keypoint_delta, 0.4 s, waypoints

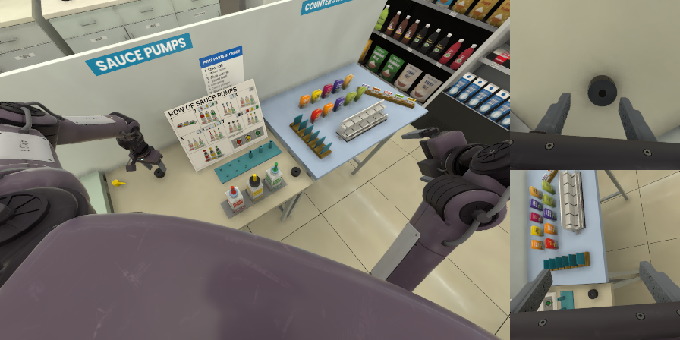R 413 387 260, 20 77 61, 44 49 -75, 110. L -453 733 432, 0 100 -1, -99 0 17, 61. Base. Camera 1578, 0 87 50, 100 0 0

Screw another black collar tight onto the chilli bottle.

R500500500500500500500500500 L490512502500500496501499505 B500500500
